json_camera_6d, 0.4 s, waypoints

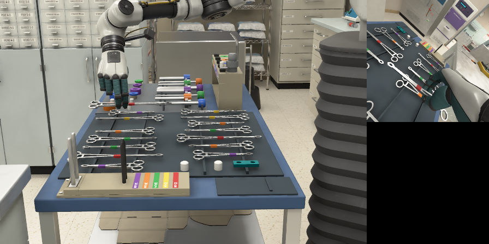R -166 -52 1255, 2 95 31, 12 31 -94, 8, tips 16 36 124, 24 58 125, 7 58 126, -9 41 58, -21 40 52. Base. Camera 426, -1 -95 -31
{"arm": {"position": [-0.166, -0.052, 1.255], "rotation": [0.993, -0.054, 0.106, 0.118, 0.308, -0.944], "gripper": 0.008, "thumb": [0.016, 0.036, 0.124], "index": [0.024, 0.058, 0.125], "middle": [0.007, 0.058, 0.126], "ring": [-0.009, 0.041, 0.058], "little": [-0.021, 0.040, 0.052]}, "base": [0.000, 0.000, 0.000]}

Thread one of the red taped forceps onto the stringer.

{"arm": {"position": [-0.148, -0.083, 1.191], "rotation": [0.987, -0.064, 0.146, 0.159, 0.303, -0.940], "gripper": 0.000, "thumb": [0.016, 0.052, 0.119], "index": [0.023, 0.051, 0.123], "middle": [0.005, 0.049, 0.122], "ring": [-0.009, 0.041, 0.057], "little": [-0.021, 0.041, 0.052]}, "base": [0.000, 0.000, 0.000]}
